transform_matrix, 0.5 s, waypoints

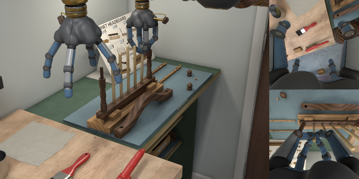R 660 -149 247, 0 0 -100, 91 42 0, 6, tips 0 -13 176, 13 0 176, 1 12 177, -12 1 176. L 746 382 350, 0 0 -100, 0 -100 0, 195, tips 0 110 179, 110 0 179, 0 -110 179, -110 0 179. Base. Camera 399 1294 777, 18 -88 -44, -98 -20 -1
right matrix: -0.415 0.910 0.000 0.660 0.910 0.415 -0.002 -0.149 -0.002 -0.001 -1.000 0.247; gripper: 0.006; thumb: 0.000 -0.013 0.176; index: 0.013 0.000 0.176; middle: 0.001 0.012 0.177; ring: -0.012 0.001 0.176
left matrix: 1.000 0.000 -0.002 0.746 0.000 -1.000 -0.002 0.382 -0.002 0.002 -1.000 0.350; gripper: 0.195; thumb: 0.000 0.110 0.179; index: 0.110 0.000 0.179; middle: 0.000 -0.110 0.179; ring: -0.110 0.000 0.179
base: 0.000 0.000 0.000

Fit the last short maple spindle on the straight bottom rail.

right matrix: -0.415 0.910 0.000 0.666 0.910 0.415 -0.002 -0.152 -0.002 -0.001 -1.000 0.227; gripper: 0.000; thumb: 0.000 0.008 0.162; index: -0.019 0.002 0.151; middle: -0.001 -0.019 0.154; ring: 0.018 0.000 0.153
left matrix: 1.000 0.000 -0.003 0.746 0.000 -1.000 0.000 0.382 -0.003 0.000 -1.000 0.350
